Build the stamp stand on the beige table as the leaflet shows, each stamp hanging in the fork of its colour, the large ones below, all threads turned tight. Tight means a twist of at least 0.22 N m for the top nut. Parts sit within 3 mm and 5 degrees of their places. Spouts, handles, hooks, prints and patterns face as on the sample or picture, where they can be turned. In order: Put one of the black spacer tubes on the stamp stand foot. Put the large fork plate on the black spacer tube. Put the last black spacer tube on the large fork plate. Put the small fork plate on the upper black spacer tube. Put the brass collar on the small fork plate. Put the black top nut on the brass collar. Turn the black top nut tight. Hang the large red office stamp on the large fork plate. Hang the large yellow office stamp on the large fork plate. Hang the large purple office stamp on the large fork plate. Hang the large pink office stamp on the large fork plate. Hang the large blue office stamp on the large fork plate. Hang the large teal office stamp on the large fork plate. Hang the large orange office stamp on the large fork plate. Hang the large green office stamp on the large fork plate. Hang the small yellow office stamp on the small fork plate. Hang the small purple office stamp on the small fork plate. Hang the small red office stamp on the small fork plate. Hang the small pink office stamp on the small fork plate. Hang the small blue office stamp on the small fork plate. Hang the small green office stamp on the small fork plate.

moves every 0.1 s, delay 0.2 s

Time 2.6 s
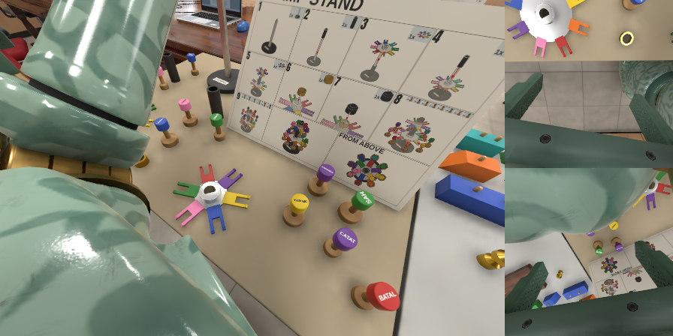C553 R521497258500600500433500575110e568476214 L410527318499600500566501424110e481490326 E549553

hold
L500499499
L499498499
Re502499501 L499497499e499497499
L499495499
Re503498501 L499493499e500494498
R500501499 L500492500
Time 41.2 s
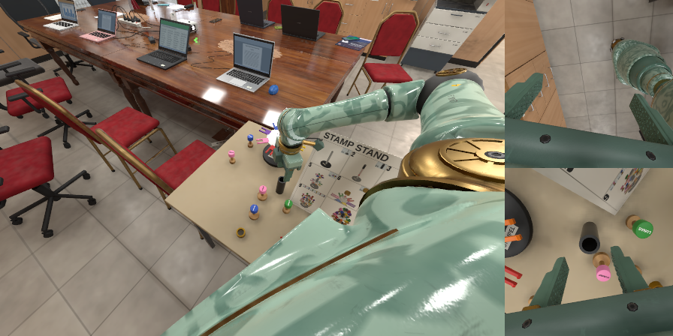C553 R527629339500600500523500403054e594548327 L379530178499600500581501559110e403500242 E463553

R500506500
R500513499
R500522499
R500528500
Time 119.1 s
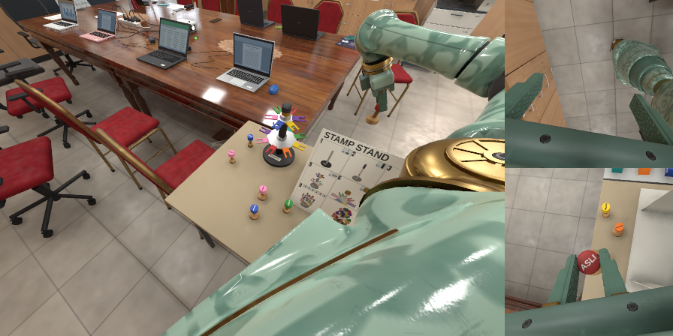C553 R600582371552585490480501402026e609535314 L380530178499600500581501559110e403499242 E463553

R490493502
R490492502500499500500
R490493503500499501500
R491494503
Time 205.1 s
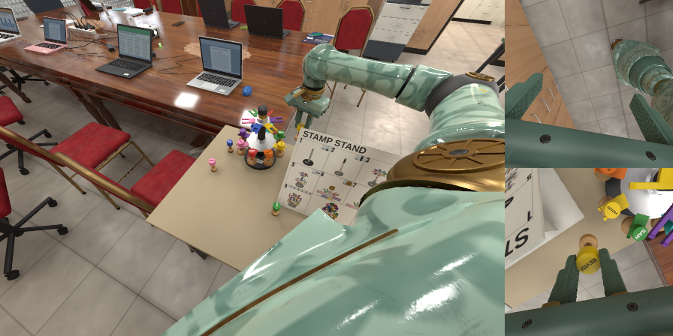C553 R540605371500600500428500569026e598548323 L380530178499600500581501559110e403499242 E463553

R464498482
R478499488
R490500494
hold
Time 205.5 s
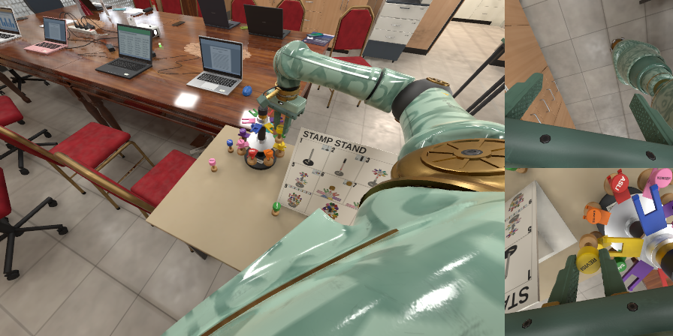C553 R523603365500600500426500567026e587553330 L380530178499600500581501559110e403499242 E463553

hold
hold
hold
R500499504
R499499509
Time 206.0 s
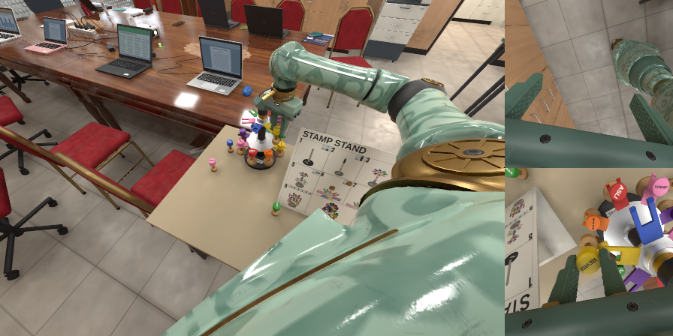C553 R521603364500600500426500567026e585554331 L380530178499600500581501559110e403499242 E463553

R496499511
R494500511
R493501511
R493501510
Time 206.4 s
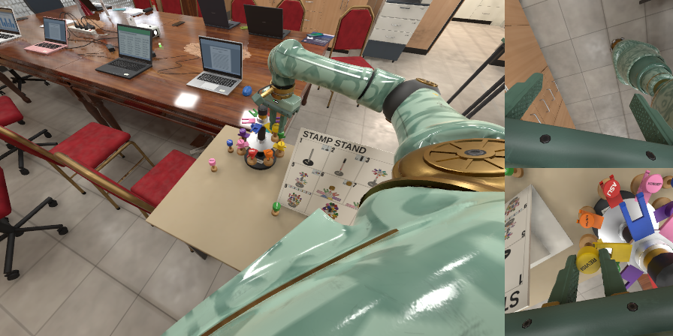C553 R520603368500600500426500567026e583554332 L380530178499600500581501559110e403499242 E463553

R495501508
R497502505
R499504502
R500505501
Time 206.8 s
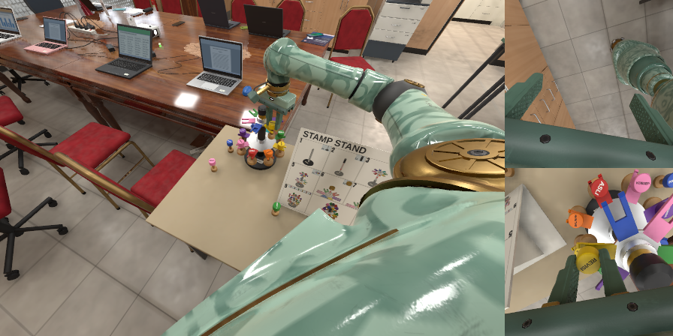C553 R517603372500600500426500567026e579556333 L380530178499600500581501559110e403499242 E463553

R500503500
hold
hold
R500500499500499500514
hold
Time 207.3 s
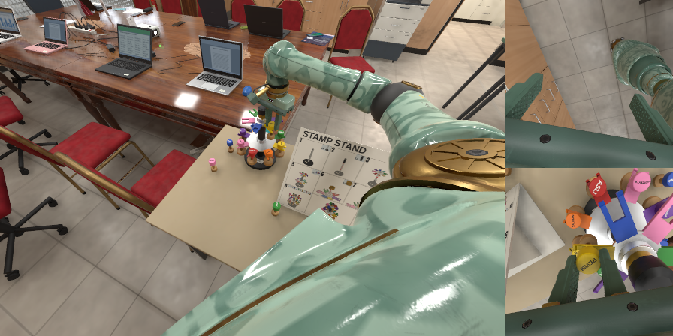C553 R517605372500600500426500567026e578557333 L380530178499600500581501559110e403499242 E463553

R500500500500500500500
hold
R500497500
R500493499
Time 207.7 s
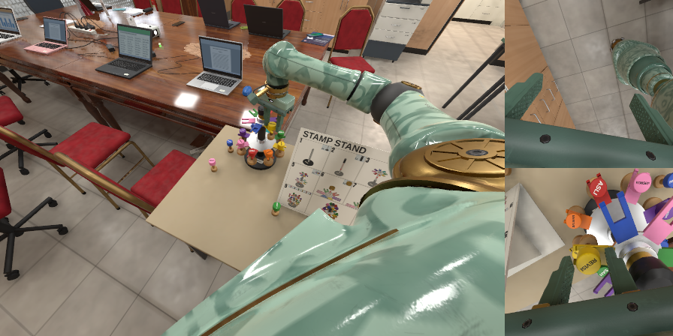C553 R517605372500600500426500567040e578557333 L380530178499600500581501559110e403499242 E463553

R502487497
R504482495499499500503
R509483486497496499506
R517491472494491499500
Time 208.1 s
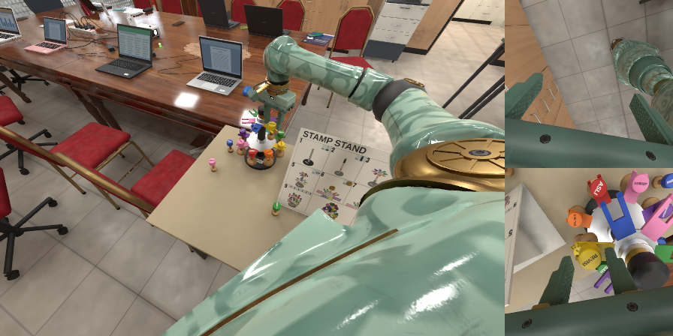C553 R517601372500600500425500567040e579555334 L380530178499600500581501559110e403499242 E463553

R525499460492488498503
R531505452490486498500
R533508448489485498500
R534509446489484498500
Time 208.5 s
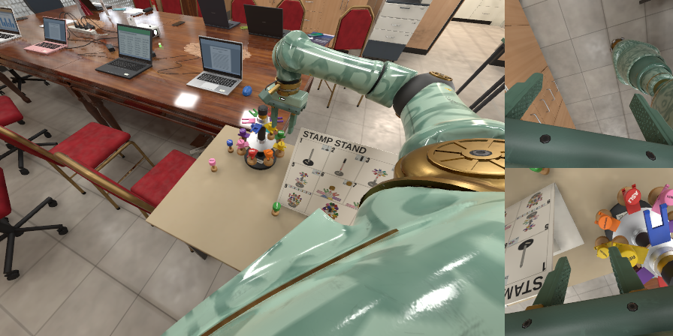C553 R525598359503600492417507556049e586551331 L380530178499600500581501559110e403499242 E463553

R533512446489484498500
R533515448488485499500
R532517449488485499500
R533518449488485500500
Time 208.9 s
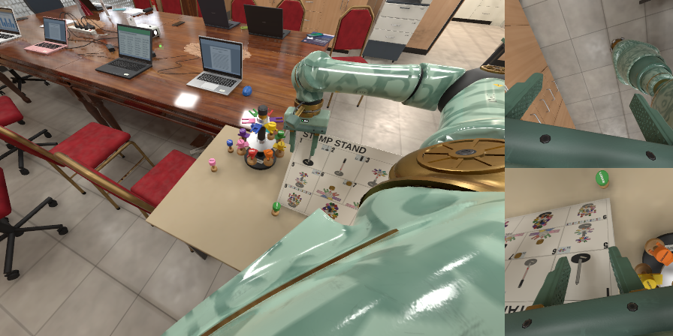C553 R539603337508597479407515534049e600544322 L380530178499600500581501559110e403499242 E463553

R532518450488486501500
R532518450488486501500
R532519450488486502500
R531519450488487502500
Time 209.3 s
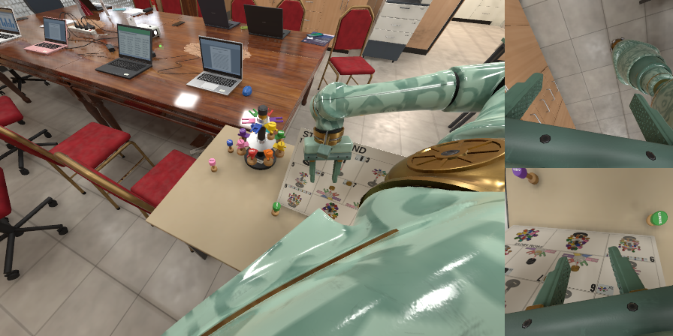C553 R552611316514593465402518511049e609535313 L380530178499600500581501559110e403499242 E463553

R531521451488487502500
R530523453488488503500
R530525454488488504500
R529526455489489504500
